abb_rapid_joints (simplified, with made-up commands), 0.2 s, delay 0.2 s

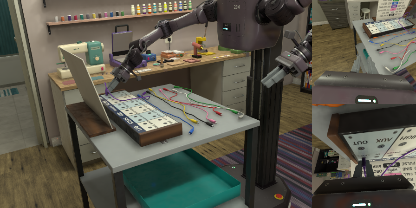R joints 63 47 -77 82 -30 -35 100, 703 -247 71, 74 -1 -67, 3 100 1, 10. L joints 36 132 -75 123 4 29 -95, 377 454 198, 68 -36 -63, -45 -89 3, 20. Torso joints 785. Base. Camera 1155 1143 491, -43 -84 -33, -88 47 -6
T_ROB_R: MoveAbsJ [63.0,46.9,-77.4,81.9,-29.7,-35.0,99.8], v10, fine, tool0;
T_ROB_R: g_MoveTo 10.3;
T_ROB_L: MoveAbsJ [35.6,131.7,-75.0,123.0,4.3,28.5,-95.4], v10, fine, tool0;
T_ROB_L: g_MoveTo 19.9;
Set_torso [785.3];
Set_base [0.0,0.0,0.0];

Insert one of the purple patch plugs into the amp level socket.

T_ROB_R: MoveAbsJ [61.6,45.2,-78.5,78.7,-28.4,-33.5,98.6], v150, fine, tool0;
T_ROB_R: g_MoveTo 0.1;
T_ROB_L: MoveAbsJ [35.4,131.4,-74.2,122.9,3.8,28.4,-95.1], v20, fine, tool0;
Set_torso [783.9];
Set_base [0.1,0.0,0.0];
